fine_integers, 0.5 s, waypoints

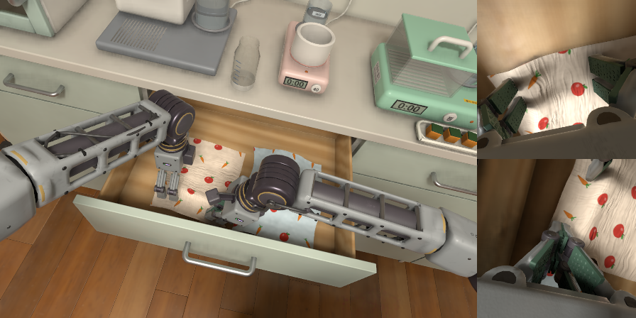R 447 319 709, 1 39 -92, 100 -1 1, 0. L 532 448 687, -5 0 -100, 100 1 -5, 104. Camera 188 304 1354, 55 -1 -83, 18 -98 13
44746,31874,70886,-20055,-19985,-4217,0,53192,44771,68744,-21867,-22110,546,10444

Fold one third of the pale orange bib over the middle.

44693,31961,71546,-20038,-19959,-4206,1,53231,44768,69279,-21843,-22110,574,10409
